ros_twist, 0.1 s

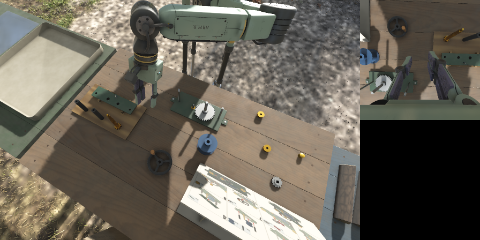R 736 -93 1002, 34 -5 -94, -15 -99 0, 38. Base. Camera 989 116 1496, -39 -14 -91, -29 96 -2

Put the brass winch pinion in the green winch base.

twist: {linear: {x: 0.122, y: -0.234, z: 0.005}, angular: {x: -0.01, y: -0.01, z: 0.04}}
gripper: {position: 0.038}
cmd_vel: {linear: {x: 0.000, y: 0.000}, angular: {z: 0.00}}
